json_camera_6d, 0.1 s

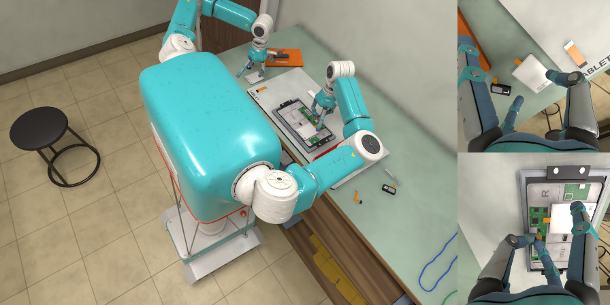R 357 -150 1066, -4 54 84, -97 -22 10, 2, tips 0 -7 123, 75 0 122, 0 8 124, -75 0 122. L 120 -369 1212, -4 51 86, 53 74 -42, 55, tips 0 34 123, 96 0 109, 0 -34 123, -94 0 110. Base. Camera 889, 3 -52 -85
{"right": {"position": [0.357, -0.150, 1.066], "rotation": [-0.243, 0.812, -0.530, -0.969, -0.224, 0.101], "gripper": 0.002, "thumb": [0.000, -0.007, 0.123], "index": [0.075, 0.000, 0.122], "middle": [0.000, 0.008, 0.124], "ring": [-0.075, 0.000, 0.122]}, "left": {"position": [0.120, -0.369, 1.212], "rotation": [0.850, -0.435, 0.297, 0.525, 0.740, -0.420], "gripper": 0.055, "thumb": [0.000, 0.034, 0.123], "index": [0.096, 0.000, 0.109], "middle": [0.000, -0.034, 0.123], "ring": [-0.094, 0.000, 0.110]}, "base": [0.000, 0.000, 0.000]}

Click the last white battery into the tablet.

{"right": {"position": [0.356, -0.146, 1.071], "rotation": [-0.243, 0.813, -0.528, -0.969, -0.231, 0.091], "gripper": 0.000, "thumb": [0.000, 0.009, 0.113], "index": [0.075, 0.000, 0.122], "middle": [0.000, -0.016, 0.107], "ring": [-0.075, 0.000, 0.122]}, "left": {"position": [0.120, -0.366, 1.216], "rotation": [0.850, -0.435, 0.296, 0.525, 0.740, -0.420], "gripper": 0.054, "thumb": [0.000, 0.034, 0.124], "index": [0.095, 0.000, 0.109], "middle": [0.000, -0.034, 0.123], "ring": [-0.097, 0.000, 0.108]}, "base": [0.000, 0.000, 0.000]}
